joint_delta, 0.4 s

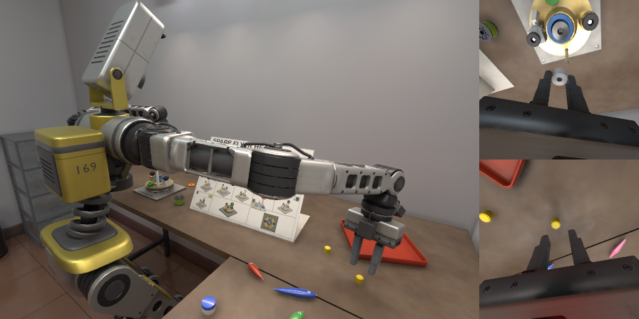R joints 91 88 -103 62 -87 90 -15, 291 -655 57, -18 3 -98, -20 -98 0, 31. L joints 100 59 -94 132 -90 83 -133, 355 182 142, 15 -7 -99, 44 90 0, 24. Torso joints 362. Base. Camera -273 -723 453, 75 60 -28, 63 -78 1

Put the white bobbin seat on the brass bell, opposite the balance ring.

R501501500501499500501500 L495510498504493495493476 B500500500
